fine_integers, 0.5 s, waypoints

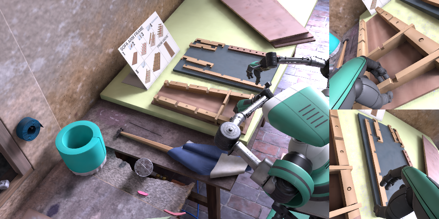R 533 -329 173, 1 0 -100, 87 -50 1, 42, tips 15 18 125, 24 75 126, 6 75 126, -10 41 66, -22 39 59. L 496 -162 77, 6 -5 -100, -97 -23 -5, 25, tips 15 -27 124, 23 -66 125, 6 -66 125, -10 -41 65, -22 -40 58. Base. Camera -70 985 1445, 49 -50 -71, -79 -60 -12
53321,-32942,17338,27154,15716,56,4157,1488,1849,12453,2377,7513,12559,623,7499,12580,-1016,4054,6629,-2172,3931,5921,49601,-16184,7651,24573,-19528,1179,2452,1508,-2682,12414,2323,-6640,12504,604,-6629,12496,-971,-4083,6451,-2186,-3976,5800,0,0,0

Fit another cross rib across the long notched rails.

53322,-32944,17332,27156,15717,62,4186,1479,1870,12450,2380,7510,12561,626,7494,12581,-1022,4015,6569,-2150,3934,5930,49587,-16232,12913,24572,-19530,1179,2517,1520,-2674,12417,2384,-6733,12583,601,-6657,12497,-971,-3981,6573,-2108,-3928,5925,-11,1,1
